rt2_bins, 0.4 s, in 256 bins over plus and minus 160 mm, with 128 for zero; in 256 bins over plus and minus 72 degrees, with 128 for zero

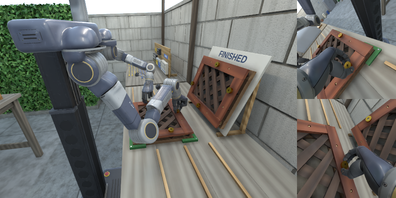R 484 75 70, 0 0 -100, 70 71 0, 25, tips 15 26 124, 24 66 125, 6 66 126, -10 40 66, -21 39 59. L 304 255 68, 0 0 -100, 36 93 0, 21, tips 26 -30 123, 25 -67 126, 4 -66 125, -10 -43 56, -22 -42 51. Base. Camera 221 -696 536, 9 90 -43, 99 -12 -4

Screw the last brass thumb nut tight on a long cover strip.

0 128 128 128 128 129 125 237 130 144 123 127 121 126 128 122 125 128 128 126 127 128 126 129 128 128 128 128 128 153 121 135 129 128 122 127 130 124 128 128 130 134 128 130 133 128 128 128
